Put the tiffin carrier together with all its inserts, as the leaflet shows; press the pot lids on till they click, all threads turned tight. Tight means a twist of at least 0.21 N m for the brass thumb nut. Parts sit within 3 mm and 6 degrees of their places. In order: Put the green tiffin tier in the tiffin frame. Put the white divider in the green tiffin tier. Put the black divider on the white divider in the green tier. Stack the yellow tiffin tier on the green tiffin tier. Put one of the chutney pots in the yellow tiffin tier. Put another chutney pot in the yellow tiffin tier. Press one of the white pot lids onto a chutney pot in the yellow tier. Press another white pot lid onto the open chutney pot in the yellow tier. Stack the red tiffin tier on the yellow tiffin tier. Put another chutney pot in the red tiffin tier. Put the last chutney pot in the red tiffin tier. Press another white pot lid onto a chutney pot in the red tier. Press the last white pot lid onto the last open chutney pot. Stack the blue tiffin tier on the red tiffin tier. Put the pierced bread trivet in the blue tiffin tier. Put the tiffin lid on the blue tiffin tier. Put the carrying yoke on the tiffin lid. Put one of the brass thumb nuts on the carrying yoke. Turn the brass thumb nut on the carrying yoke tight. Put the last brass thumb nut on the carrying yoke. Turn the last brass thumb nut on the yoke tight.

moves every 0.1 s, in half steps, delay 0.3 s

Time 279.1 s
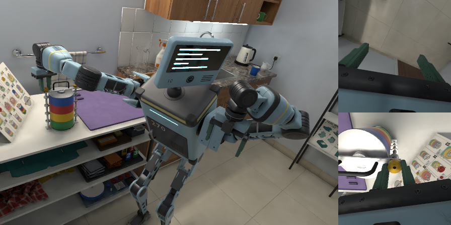C530 R367667540500600500435500424027e433619500 L573627419500600499581499441110e642601437

R501500497500610500500e494518497
R501500497500610500500
R501500497500612500500e493516500
R501500497500610500500
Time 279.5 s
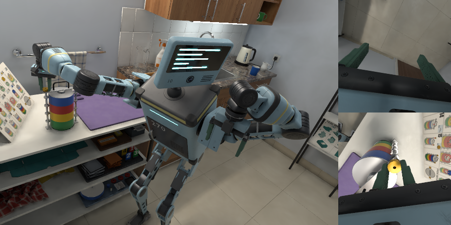C530 R368667540500600500400500496027e431625499 L573626419500600499581499441110e642601437

R499500498500610500500e492512502
R499500498500610500500
R499500498500610500500
R499500498500612500500e496512500
